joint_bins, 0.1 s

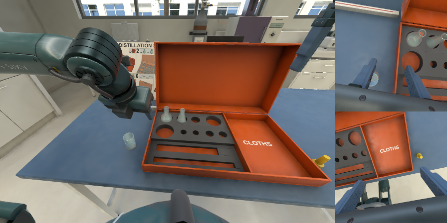R joints -15 136 42 91 -43 104 -149, 379 -296 282, 0 0 -100, 0 -100 0, 110. L joints 123 43 -96 132 -89 83 -97, 384 118 121, 47 -5 -88, -10 -99 0, 56. Torso joints 258. Base. Head 5 38. Camera 115 7 349, 79 7 -61, 9 -100 0

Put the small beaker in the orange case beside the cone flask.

128 128 128 128 128 128 128 255 128 129 128 126 138 133 127 130 128 128 128 128 128 128
